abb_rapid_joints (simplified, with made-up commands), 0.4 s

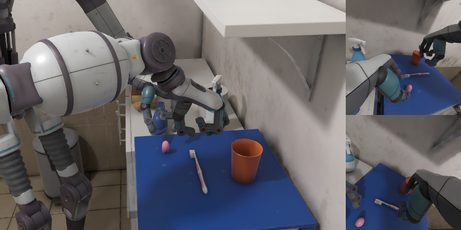R joints 84 29 -88 108 47 -61 46, 636 105 107, 1 0 -100, 77 64 1, 13, tips 24 35 133, 26 81 135, 8 54 93. L joints 2 37 -28 140 -13 -71 107, 490 137 65, 49 -51 -71, -72 -69 0, 23, tips 22 -28 154, 22 -88 155, 8 -55 93. Torso joints 547. Camera 1022 -501 582, -53 68 -50, 79 62 0
T_ROB_R: MoveAbsJ [84.2,28.9,-87.8,107.5,47.4,-60.7,45.7], v10, fine, tool0;
T_ROB_R: g_MoveTo 12.6;
T_ROB_R: Set_thumb [24.3,34.9,133.2];
T_ROB_R: Set_index [26.2,81.4,135.1];
T_ROB_R: Set_middle [8.4,54.3,93.0];
T_ROB_L: MoveAbsJ [2.5,36.7,-27.9,140.1,-12.7,-71.3,107.3], v10, fine, tool0;
T_ROB_L: g_MoveTo 23.3;
T_ROB_L: Set_thumb [21.5,-27.7,153.7];
T_ROB_L: Set_index [22.1,-88.2,155.0];
T_ROB_L: Set_middle [8.3,-54.6,93.1];
Set_torso [547.4];

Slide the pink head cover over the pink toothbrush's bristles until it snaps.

T_ROB_R: MoveAbsJ [80.8,28.5,-89.7,105.5,43.1,-57.7,46.4], v150, fine, tool0;
T_ROB_R: Set_thumb [24.3,34.7,133.2];
T_ROB_R: Set_index [26.3,81.3,135.0];
T_ROB_R: Set_middle [8.4,54.1,93.4];
T_ROB_L: MoveAbsJ [3.4,33.8,-29.4,137.2,-15.3,-70.9,107.4], v80, fine, tool0;
T_ROB_L: g_MoveTo 23.8;
T_ROB_L: Set_thumb [21.6,-27.8,153.7];
T_ROB_L: Set_index [22.6,-88.7,155.2];
T_ROB_L: Set_middle [8.2,-54.5,93.2];
